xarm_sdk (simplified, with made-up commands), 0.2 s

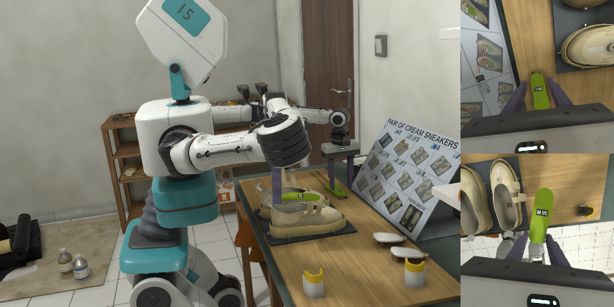R 295 -169 196, -4 1 -100, -25 -97 0, 48. L 608 148 60, 0 1 -100, -100 -1 0, 57. Base. Camera 83 -1161 635, 9 95 -29, 99 -12 -10
right.set_servo_cartesian([294.6, -168.9, 195.7, -179.9, 2.6, -14.7])
right.set_gripper_position(318)
left.set_servo_cartesian([608.2, 148.5, 59.8, 179.9, 0.8, -89.3])
left.set_gripper_position(380)
base.move(0.0, 0.0, 0.0)

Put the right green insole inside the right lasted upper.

right.set_servo_cartesian([303.3, -158.2, 200.4, -179.9, 6.0, -30.8])
right.set_gripper_position(312)
left.set_servo_cartesian([608.3, 148.6, 59.9, 179.9, 0.8, -89.2])
base.move(-0.1, 0.0, 0.0)
